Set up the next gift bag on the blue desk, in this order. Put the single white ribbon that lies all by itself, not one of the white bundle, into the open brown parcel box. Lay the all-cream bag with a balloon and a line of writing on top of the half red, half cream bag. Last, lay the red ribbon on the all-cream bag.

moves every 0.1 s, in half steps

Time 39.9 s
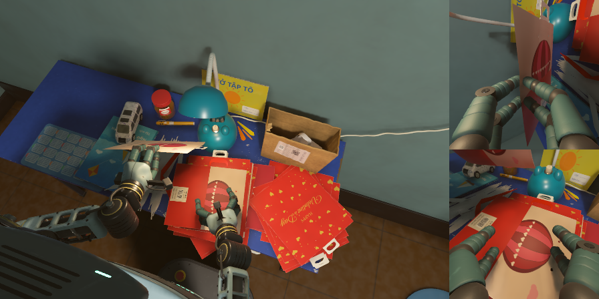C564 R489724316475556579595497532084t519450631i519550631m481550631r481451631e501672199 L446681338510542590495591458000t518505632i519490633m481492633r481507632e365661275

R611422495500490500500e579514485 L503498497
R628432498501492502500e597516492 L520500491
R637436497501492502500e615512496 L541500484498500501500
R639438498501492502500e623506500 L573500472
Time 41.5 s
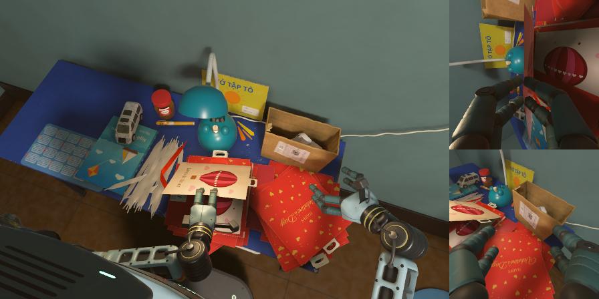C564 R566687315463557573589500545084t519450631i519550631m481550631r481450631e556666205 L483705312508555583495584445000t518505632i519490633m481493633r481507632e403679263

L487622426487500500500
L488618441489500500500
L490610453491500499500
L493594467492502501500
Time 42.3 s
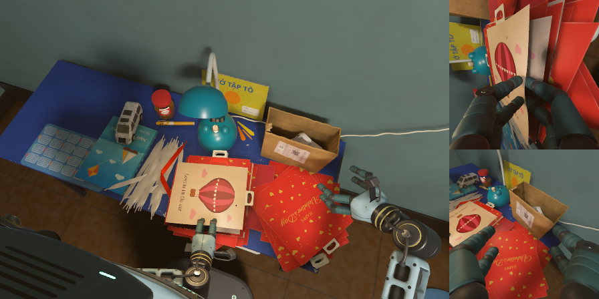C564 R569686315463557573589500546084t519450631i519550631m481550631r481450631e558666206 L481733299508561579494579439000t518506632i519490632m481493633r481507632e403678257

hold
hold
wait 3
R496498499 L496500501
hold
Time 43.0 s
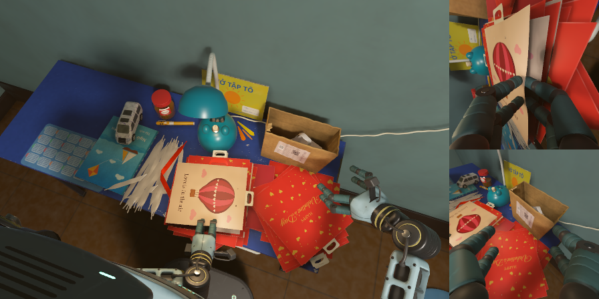C564 R569686315463557573589500546084t519450631i519550631m481550631r481450631e558666206 L481733299507562578494578438000t518506632i519490632m481493633r481507632e403678257

hold
R496500499
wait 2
R497498499 Lt501469478i500544463m500543463r500458463
L497498499t501487490i500525483m500523483r500477483
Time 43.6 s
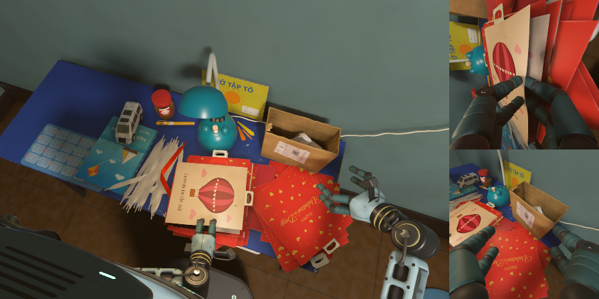C564 R569686315463557573589500546084t519450631i519550631m481550631r481450631e557666206 L481733300507562578494578438000t518506632i519490632m481493633r481507632e403678257

Lt501510498i500497497m500494497r500506497
Lt501518500i500485499m500483499r500517499
Lt501520501i500482500m500481500r500520500
Lt500513501i500486501m500485501r500515501
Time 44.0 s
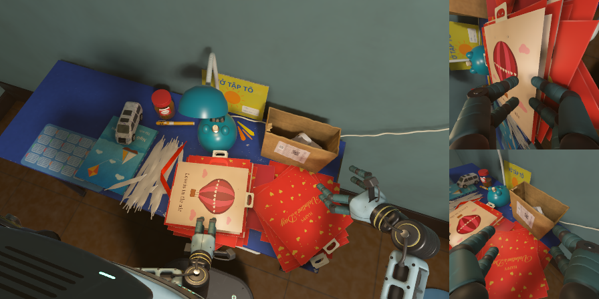C564 R569686315463557573589500546084t519450631i519550631m481550631r481450631e558666206 L481733299507562578494578438024t519521631i519481631m481481631r481519631e403678257

Lt500504500i500494500m500494500r500506500
Li500499500m500499500
hold
Lt500499500
L499498498
L499498496
L498496494
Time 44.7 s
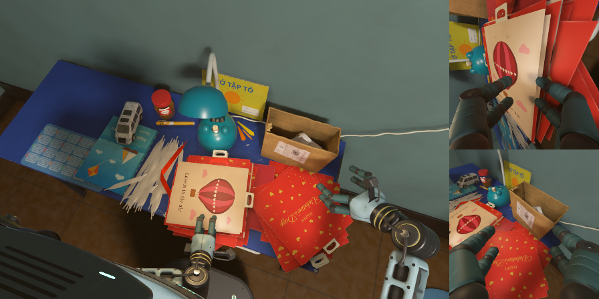C564 R569686315463557573589500546084t519450631i519550631m481550631r481450631e558666206 L481733299507562578494578438033t519525631i519475631m481475631r481525631e403678257

L497494491
L495492487
L495490480
L493478475
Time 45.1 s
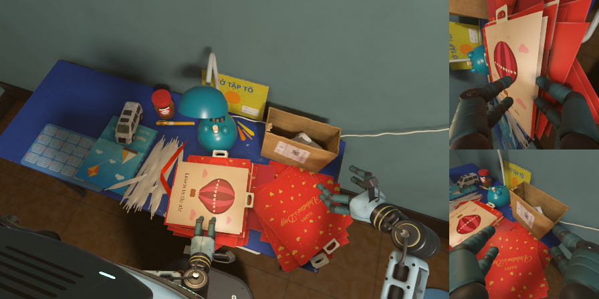C564 R569686315463557573589500546084t519450631i519550631m481550631r481450631e558666206 L481732298508562578494578438033t519525631i519475631m481475631r481525631e403678257

L493458467e486498490
L481444477495500491500
L465440497488498479500
L447450525482496466500
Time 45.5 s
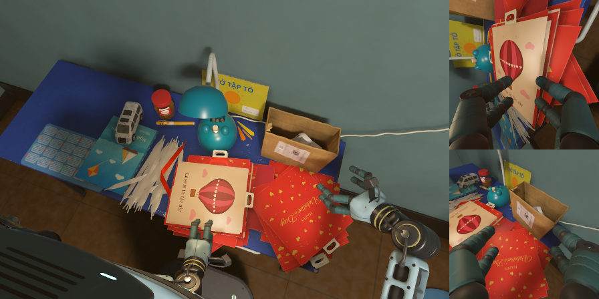C564 R569686315463557573589500546084t519450631i519550631m481550631r481450631e558666206 L478724294511564576498576435033t519525631i519475631m481475631r481525631e398678256

L438464547477496459500
L434478561475496454500
L435486567473496454500
L435488569473496452500
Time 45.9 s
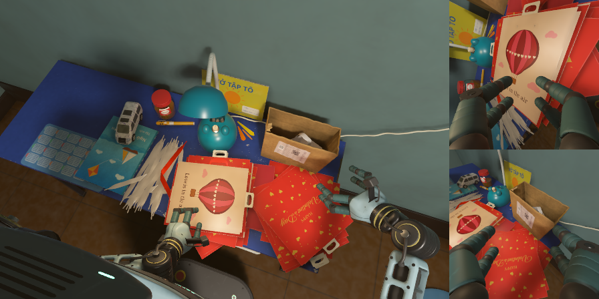C564 R569686315463557573589500546084t519450631i519550631m481550631r481450631e558666206 L469721303525570567516565426033t519525631i519475631m481475631r481525631e381673260

L435490569473496452500e390434562
L433492570475496452500
L433492570475496452500
L433494570473496452500
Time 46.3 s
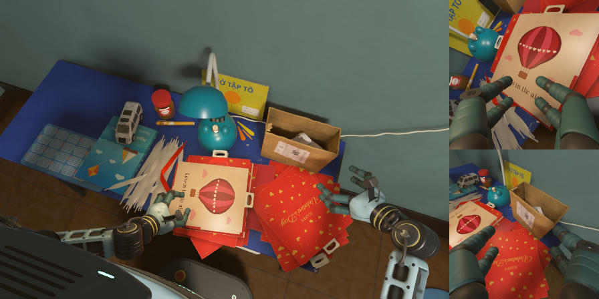C564 R569686315463557573589500546084t519450631i519550631m481550631r481450631e558666206 L459720314542570557532548418033t519525631i519475631m481475631r481525631e365662270

L435496569473498452500
L435496569473498452500
L435498569473496452500
L435500569473496452500
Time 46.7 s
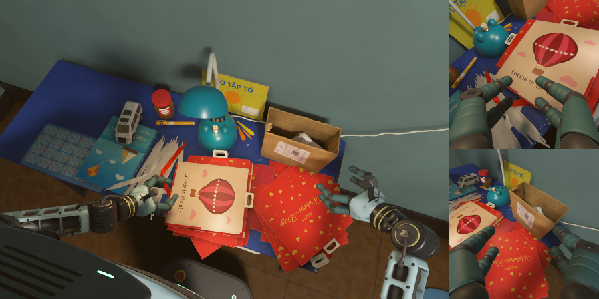C564 R569686315463557573589500546084t519450631i519550631m481550631r481450631e558666206 L450720324558566548543525413033t519525631i519475631m481475631r481525631e354649277

L435502569473496452500
L446520565475498458500
L466550561479498465500
L489568548487498475500
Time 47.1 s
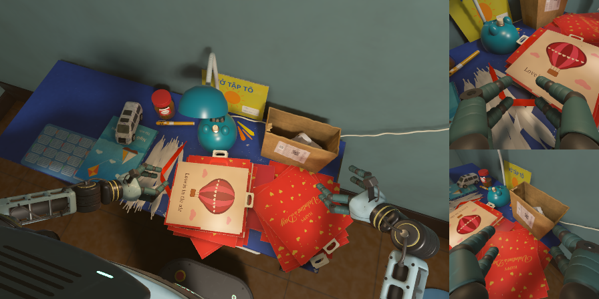C564 R569686315463557573589500546084t519450631i519550631m481550631r481450631e558666206 L442724334571558541547504412033t519525631i519475631m481475631r481525631e352644279

L506574534
L512556517497500492500
L511536507
hold
